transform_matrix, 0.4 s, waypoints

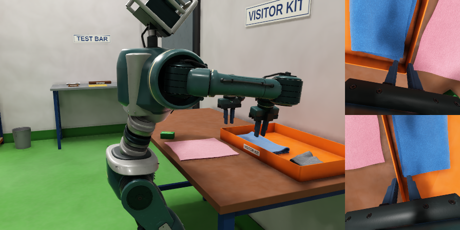R 485 -27 109, 1 22 -98, 100 0 1, 22. L 490 242 104, 0 1 -100, -100 1 0, 22. Base. Camera -249 -1028 434, 32 93 -20, 95 -32 -1
right matrix: -0.001 1.000 0.006 0.485 0.975 0.000 0.222 -0.027 0.222 0.006 -0.975 0.109; gripper: 0.022
left matrix: -0.013 -1.000 0.004 0.490 -1.000 0.013 0.010 0.242 -0.011 -0.004 -1.000 0.104; gripper: 0.022
base: 0.000 0.000 0.000

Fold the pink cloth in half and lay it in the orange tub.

right matrix: 0.016 1.000 0.007 0.409 0.947 -0.017 0.321 0.002 0.321 0.002 -0.947 0.120; gripper: 0.031
left matrix: -0.029 -1.000 -0.008 0.418 -0.983 0.030 -0.179 0.260 0.179 0.003 -0.984 0.115; gripper: 0.031
